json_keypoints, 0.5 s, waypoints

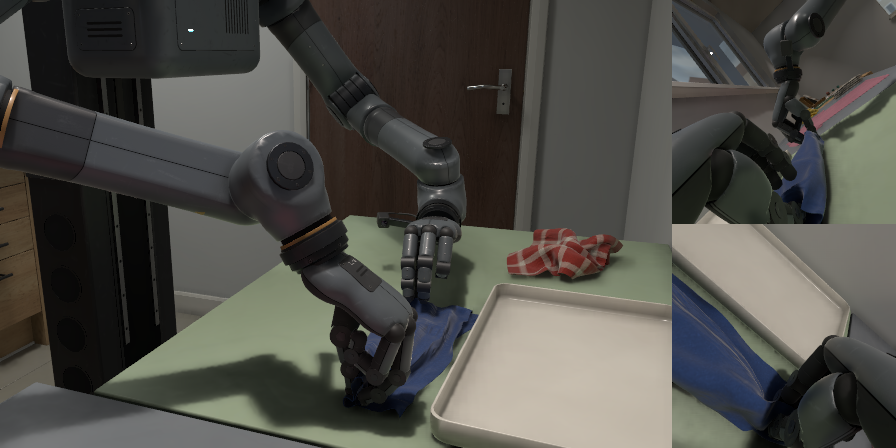R 463 -305 20, -10 -1 -99, 99 2 -10, 0, tips 15 36 124, 24 50 125, 6 50 125, -14 43 56. L 455 -84 30, 10 -64 -76, -12 75 -64, 22, tips 17 -27 124, 25 -64 125, 6 -66 125, -13 -40 67. Base. Camera 641 -837 333, -36 90 -26, 93 37 0
{"right": {"points": [475.5, -303.8, 139.8, 453.2, -304.9, 21.5, 473.1, -304.5, 19.4], "thumb": [14.8, 35.8, 123.7], "index": [23.7, 49.8, 124.7], "middle": [5.6, 50.3, 124.6], "ring": [-13.5, 42.6, 56.1]}, "left": {"points": [443.5, -7.6, 122.1, 452.4, -68.4, 16.9, 457.6, -99.9, 43.8], "thumb": [16.9, -26.9, 123.9], "index": [25.1, -64.4, 125.1], "middle": [5.6, -66.0, 124.7], "ring": [-13.1, -40.4, 66.9]}, "base": [0.0, 0.0, 0.000]}

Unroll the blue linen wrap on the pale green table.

{"right": {"points": [475.5, -304.0, 139.5, 453.3, -305.0, 21.2, 473.1, -304.6, 19.1], "thumb": [22.6, 76.0, 102.8], "index": [21.8, 28.9, 115.1], "middle": [5.6, 32.7, 113.3], "ring": [-13.4, 42.4, 56.3]}, "left": {"points": [442.9, -5.8, 119.8, 453.1, -73.9, 20.9, 455.9, -90.8, 35.3], "thumb": [16.9, -37.0, 123.9], "index": [23.5, -51.3, 125.3], "middle": [5.6, -56.5, 124.7], "ring": [-13.2, -40.6, 66.7]}}
